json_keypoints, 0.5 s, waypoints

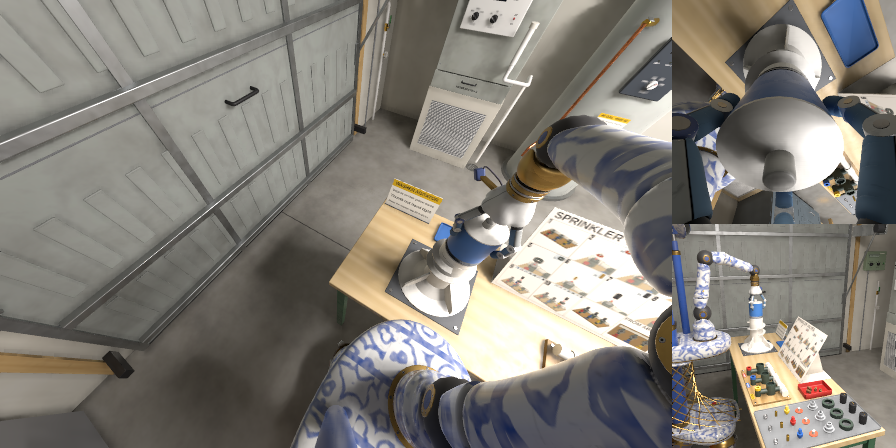R 422 56 1031, 0 0 -100, 39 -92 1, 89, tips 0 -56 147, 44 25 147, -44 26 146. Base. Camera 0 190 1483, 48 31 -82, 54 -84 0
{"arm": {"points": [421.9, 56.2, 1150.8, 401.0, 106.1, 1030.5, 443.8, 5.4, 1031.1], "thumb": [0.0, -56.3, 146.8], "index": [43.8, 25.2, 146.7], "middle": [-44.4, 25.7, 146.4]}, "base": [0.0, 0.0, 0.000]}

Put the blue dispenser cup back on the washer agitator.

{"arm": {"points": [421.3, 55.8, 1138.9, 403.2, 99.8, 1019.0, 440.1, 12.6, 1018.8], "thumb": [0.0, -41.3, 145.9], "index": [24.5, 14.0, 143.7], "middle": [-24.4, 13.8, 143.4]}}
